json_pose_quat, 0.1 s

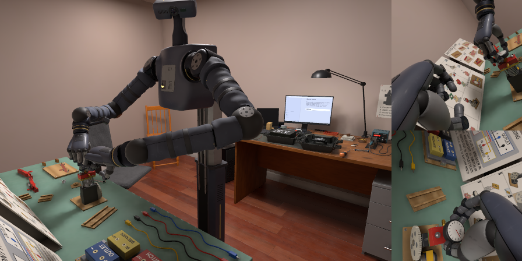R 490 -54 1016, 0 -1 -100, 36 93 -1, 33, tips 15 22 124, 23 69 125, 7 70 125, -10 41 57, -22 41 51. L 497 183 1073, 28 -49 -82, -41 71 -57, 11, tips 18 -28 106, 18 -66 108, 7 -43 75, -10 -40 66, -21 -39 60. Base. Camera 637 977 1383, -54 -81 -23, -83 56 -2
{"right": {"position": [0.490, -0.054, 1.016], "rotation": [0.000, -0.185, -0.983, 0.004], "gripper": 0.033, "thumb": [0.015, 0.022, 0.124], "index": [0.023, 0.069, 0.125], "middle": [0.007, 0.070, 0.125], "ring": [-0.010, 0.041, 0.057], "little": [-0.022, 0.041, 0.051]}, "left": {"position": [0.497, 0.183, 1.073], "rotation": [0.077, -0.246, 0.922, -0.288], "gripper": 0.011, "thumb": [0.018, -0.028, 0.106], "index": [0.018, -0.066, 0.108], "middle": [0.007, -0.043, 0.075], "ring": [-0.010, -0.040, 0.066], "little": [-0.021, -0.039, 0.060]}, "base": [0.000, 0.000, 0.000]}

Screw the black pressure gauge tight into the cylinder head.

{"right": {"position": [0.491, -0.053, 1.016], "rotation": [0.001, -0.409, -0.912, 0.004], "gripper": 0.018, "thumb": [0.017, 0.035, 0.122], "index": [0.023, 0.064, 0.124], "middle": [0.006, 0.063, 0.123], "ring": [-0.010, 0.043, 0.056], "little": [-0.022, 0.042, 0.051]}, "left": {"index": [0.018, -0.065, 0.108], "middle": [0.007, -0.043, 0.074], "ring": [-0.010, -0.040, 0.065]}}
